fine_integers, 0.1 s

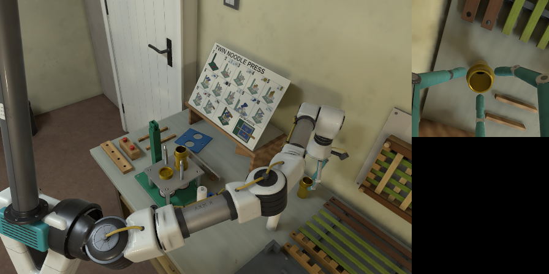R 683 -637 82, 0 0 -100, -78 63 0, 54, tips 0 -33 199, 29 17 200, -29 16 200. Base. Camera -185 -520 929, 73 25 -64, 35 -93 4
68339,-63671,8248,-13576,28293,-18,5369,0,-3301,19941,2880,1692,19956,-2908,1625,19973,0,0,0

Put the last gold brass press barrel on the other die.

68349,-63655,8239,-13579,28291,-12,4426,0,-2801,19941,2480,1392,19956,-2408,1425,19973,1,1,1
